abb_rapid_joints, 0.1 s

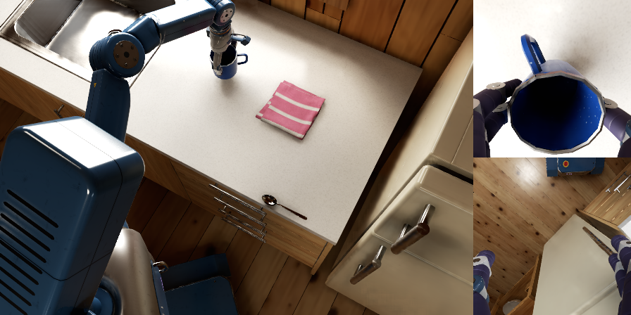R joints 161 0 86 0 -73 -90, 547 -224 331, 0 0 -100, 0 100 0, 126, tips 0 -75 146, 12 74 147, -12 74 147. L joints 140 62 63 -47 -66 28, 473 660 87, 0 -1 -100, -57 -82 1, 69, tips 0 47 145, 12 -40 146, -12 -39 146. Torso joints 787. Camera 368 -143 1316, 4 37 -93, 96 -26 -6
T_ROB_R: MoveAbsJ [160.7,0.0,86.5,0.0,-73.3,-90.0], vmax, fine, tool0;
T_ROB_R: g_MoveTo 126.1;
T_ROB_R: Set_thumb [0.0,-74.9,145.6];
T_ROB_R: Set_index [11.5,73.6,146.7];
T_ROB_R: Set_middle [-11.5,73.6,146.7];
T_ROB_L: MoveAbsJ [140.4,61.6,62.5,-46.8,-66.0,28.4], vmax, fine, tool0;
T_ROB_L: g_MoveTo 69.2;
T_ROB_L: Set_thumb [0.0,47.2,145.2];
T_ROB_L: Set_index [11.5,-39.6,146.5];
T_ROB_L: Set_middle [-11.5,-38.7,146.4];
Set_torso [786.5];

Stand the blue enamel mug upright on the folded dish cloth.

T_ROB_R: MoveAbsJ [160.5,0.2,86.3,-0.2,-73.3,-90.0], vmax, fine, tool0;
T_ROB_L: MoveAbsJ [138.2,57.6,64.1,-43.4,-64.2,30.6], vmax, fine, tool0;
T_ROB_L: g_MoveTo 54.6;
T_ROB_L: Set_thumb [0.0,29.9,143.5];
T_ROB_L: Set_index [11.5,-23.9,144.5];
T_ROB_L: Set_middle [-11.5,-23.9,144.5];
